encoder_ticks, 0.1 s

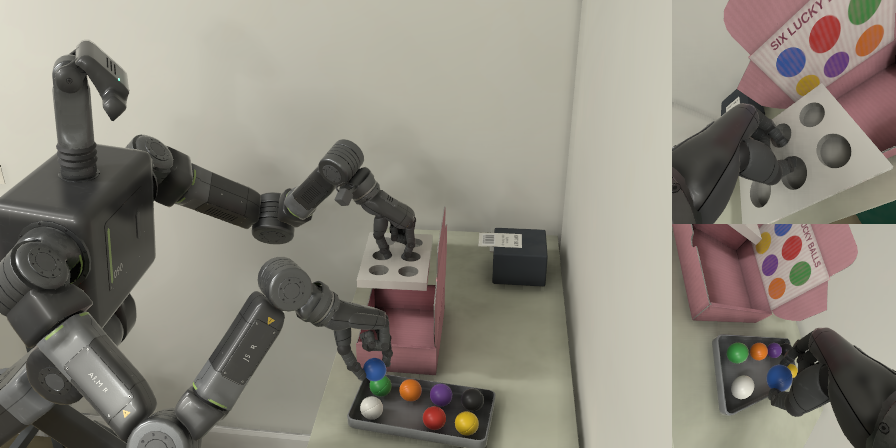R joints 50 18 -25 109 30 -92 -10, 558 -124 907, 28 -16 -95, 74 67 10, 20, tips 15 23 124, 16 70 125, 6 45 63, -10 42 56, -22 42 51. L joints 52 30 -22 108 31 -102 29, 548 239 907, 0 0 -100, -100 -3 0, 4, tips 15 -34 124, 15 -62 125, 7 -45 63, -10 -42 56, -22 -42 51. Torso joints 210. Base. Camera 746 -1181 1727, -19 87 -46, 98 19 -5
2619,2253,1760,3288,2387,1000,1935,20,15,23,124,16,70,125,6,45,63,-10,42,56,-22,42,51,2635,2392,1801,3276,2397,883,2383,4,15,-34,124,15,-62,125,7,-45,63,-10,-42,56,-22,-42,51,210,0,0,2048

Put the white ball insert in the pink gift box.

2619,2253,1761,3289,2387,1000,1935,5,16,38,121,17,55,121,6,45,62,-11,42,56,-22,42,50,2669,2321,1737,3261,2347,863,2428,0,17,-49,119,17,-47,120,7,-45,63,-11,-42,56,-22,-42,51,210,0,0,2048
